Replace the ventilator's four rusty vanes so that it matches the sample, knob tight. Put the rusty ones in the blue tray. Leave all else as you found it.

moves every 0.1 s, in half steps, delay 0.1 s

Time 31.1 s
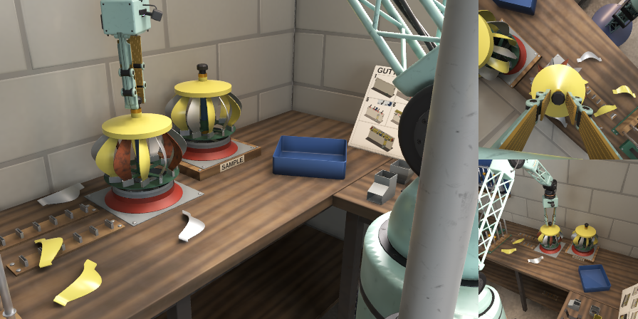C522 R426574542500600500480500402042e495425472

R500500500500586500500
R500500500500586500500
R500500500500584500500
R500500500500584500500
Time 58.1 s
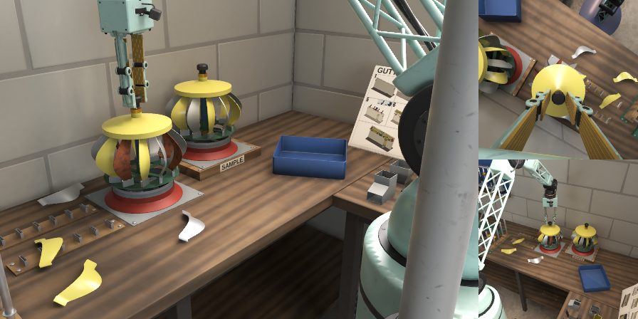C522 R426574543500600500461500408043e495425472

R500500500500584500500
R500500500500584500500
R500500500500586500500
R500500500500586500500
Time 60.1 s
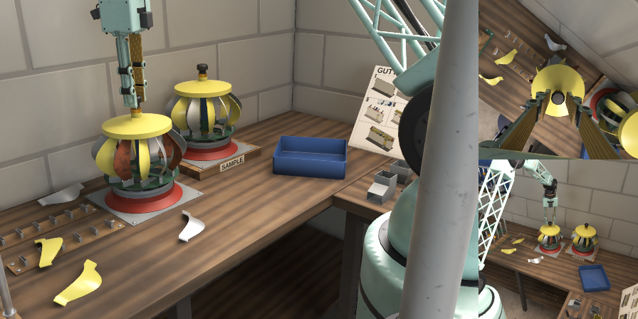C522 R426574543500600500521500598043e495425472

hold
hold
hold
hold
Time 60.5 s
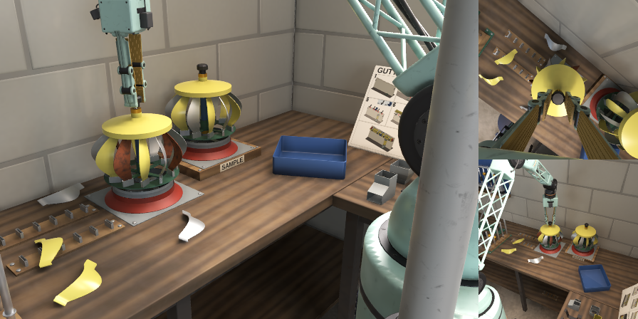C522 R426574542500600500520500598036e495425472

hold
hold
R500500500500480500500
R500500500500446500500
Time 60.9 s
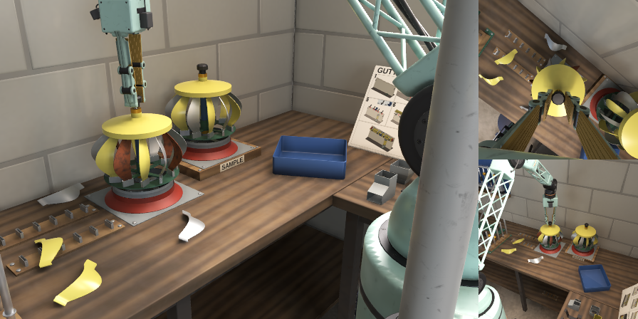C522 R426574542500600500519500598033e495425472

R500500500500422500500
R501500502500416500500
R501500502500416500500
R501500502500416500500
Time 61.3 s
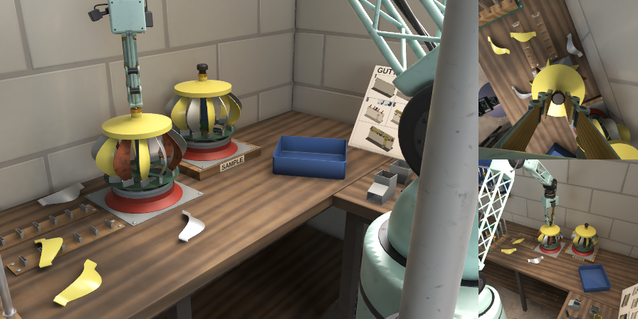C522 R426574542500600500465500594033e495425472

R500500500500416500500
R500500500500416500500
R500500500500416500500
R501498502500416500500
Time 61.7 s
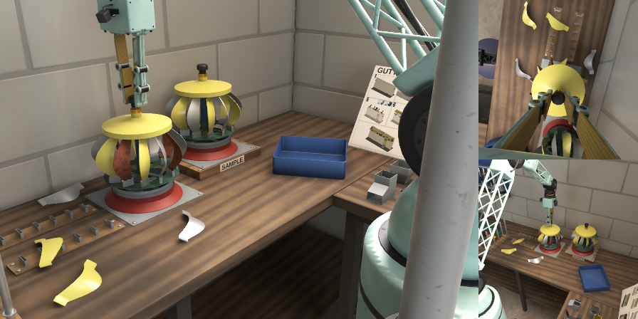C522 R426574542500600500418500557033e495425471

R501498502500414500500
R501498502500416500500
R500498500500416500500
R500498500500416500500
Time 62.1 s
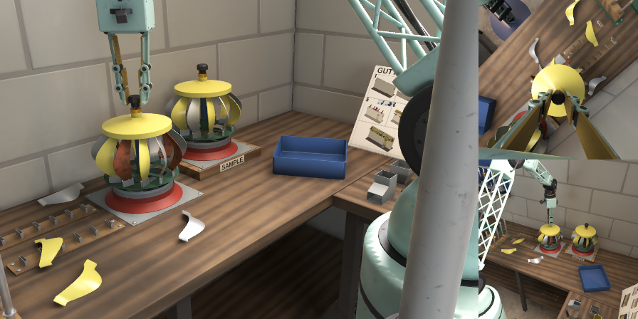C522 R426573542500600500400500499033e495425471

R500498500500414500500
R501498502500416500500
R501498502500416500500
R501498502500416500500
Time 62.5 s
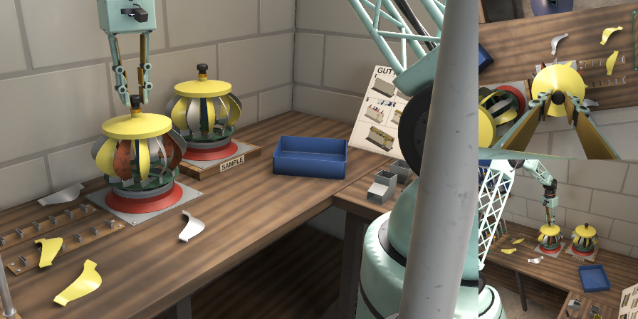C522 R426573542500600500419500441033e495424471

R500498500500416500500
R500498500500414500500
R500498500500414500500
R501498502500416500500
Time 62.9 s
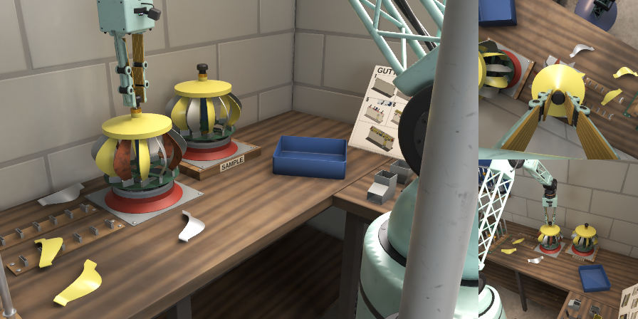C522 R426573542500600500469500405033e495424471

R501498502500416500500
R500498500500416500500
R500498500500416500500
R500498500500416500500
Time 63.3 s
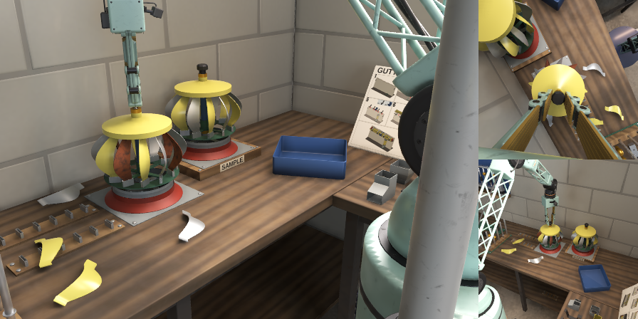C522 R426573542500600500529500404033e495424472

R500496500500416500500
R500496500500414500500
R500496500500416500500
R500496500500416500500
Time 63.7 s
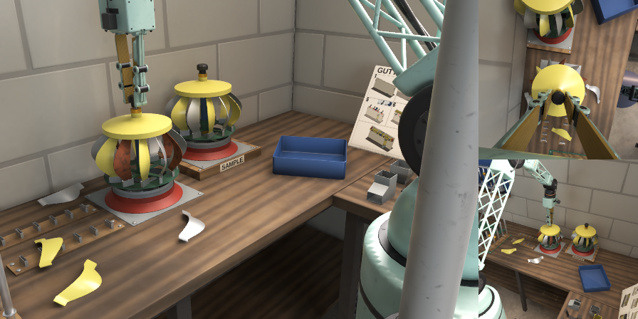C522 R426573542500600500579500439033e495425472

R500496500500416500500
R500496500500414500500
R500496500500416500500
R500496500500416500500
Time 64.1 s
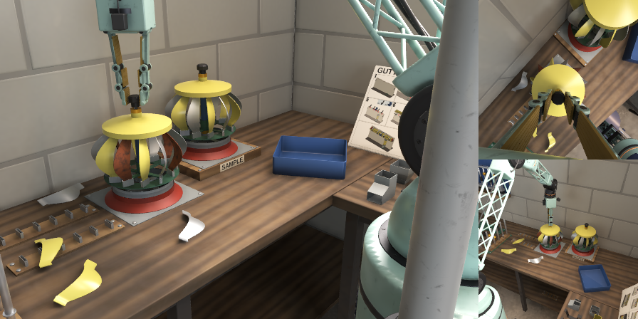C522 R426573542500600500600500496033e495425472

R500496500500416500500
R500496500500420500500
R500498500500446500500
hold
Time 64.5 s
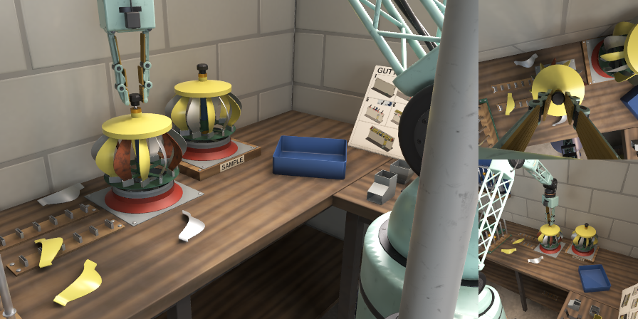C522 R426573542500600500586500552033e495424471

hold
R502500499500500500500
hold
hold
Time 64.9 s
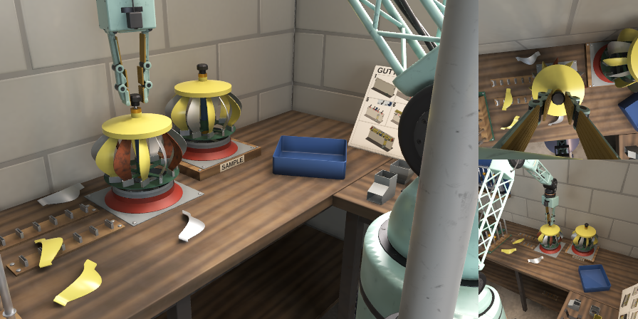C522 R426573542500600500583500555033e495425471

R500494500
R500486500
R500480500
R500482500
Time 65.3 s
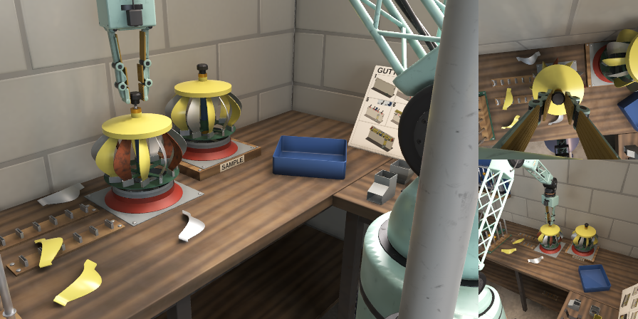C522 R426571542500600500583500555033e496424471

R498488501
hold
R500500500
hold
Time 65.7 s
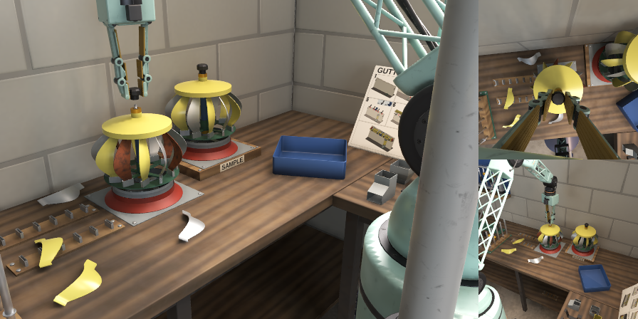C522 R426569542500600500583500555033e497423470

hold
B492500500
B478500500
B463500500
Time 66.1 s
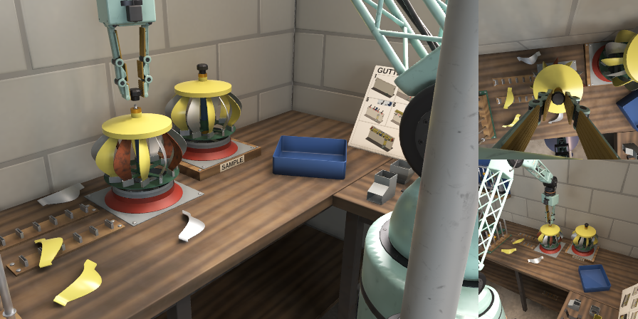C522 R427569541501600499583500555033e497423470

B453500501
B451500501
B457500501
B471500500
